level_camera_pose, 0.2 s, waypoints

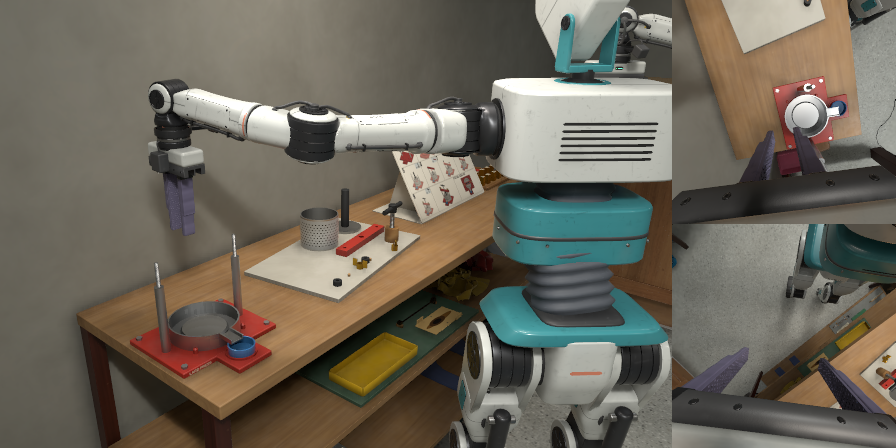R 664 294 1429, 0 100 0, -100 0 -3, 128. L -311 423 1099, 0 100 0, 72 0 -70, 35. Base. Camera 645, 0 36 93, 100 0 0
R666573607500600500400500497128 L422606525500600500572500430035 B500500500

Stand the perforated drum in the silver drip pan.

R666574607 L441603553500600500548500412063
